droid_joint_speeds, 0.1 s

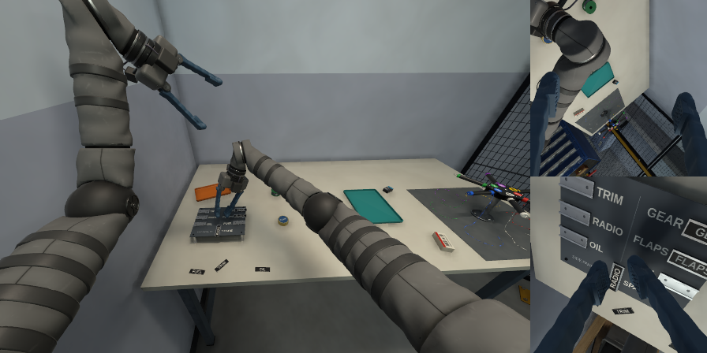R joints 73 0 -54 43 -141 115 -19, 640 48 86, -18 40 -90, 26 -86 -43, 21. L joints 85 -3 -4 70 162 154 -155, 659 34 481, 34 -65 -68, 63 -39 68, 124. Camera 107 -17 596, 82 -16 -56, -19 -98 0

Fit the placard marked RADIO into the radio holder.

[0.19, -0.21, -0.55, -0.04, 0.07, 0.07, 1.02, 0.83, 0.00, 0.00, 0.00, 0.00, 0.00, 0.00, 0.00, 0.00]
